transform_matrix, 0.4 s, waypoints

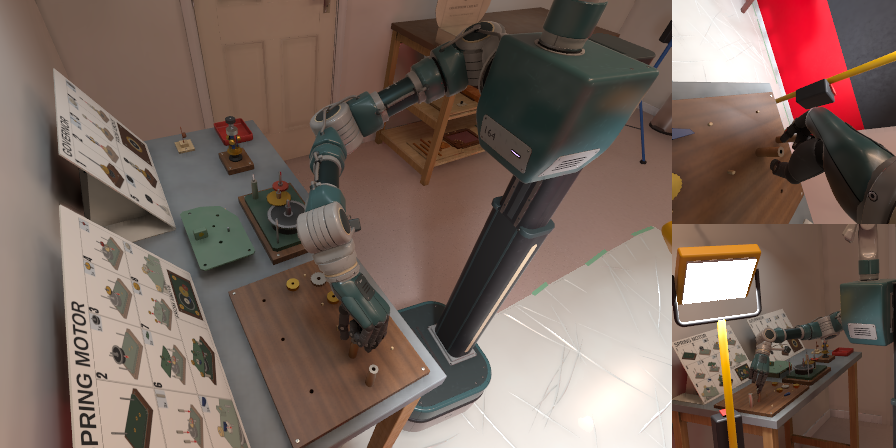R 462 188 59, 24 21 -95, -66 75 0, 18, tips 15 24 125, 16 70 126, 6 44 74, -10 40 66, -22 39 59. Base. Camera 658 471 671, -30 -65 -70, -93 36 7
matrix: -0.707 -0.664 0.244 0.462 -0.629 0.748 0.211 0.188 -0.322 -0.005 -0.947 0.059; gripper: 0.018; thumb: 0.015 0.024 0.125; index: 0.016 0.070 0.126; middle: 0.006 0.044 0.074; ring: -0.010 0.040 0.066; little: -0.022 0.039 0.059
base: 0.000 0.000 0.000

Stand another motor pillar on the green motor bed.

matrix: -0.708 -0.662 0.246 0.462 -0.628 0.749 0.212 0.188 -0.324 -0.005 -0.946 0.057; gripper: 0.017; thumb: 0.015 0.027 0.125; index: 0.016 0.067 0.126; middle: 0.006 0.043 0.074; little: -0.021 0.039 0.059
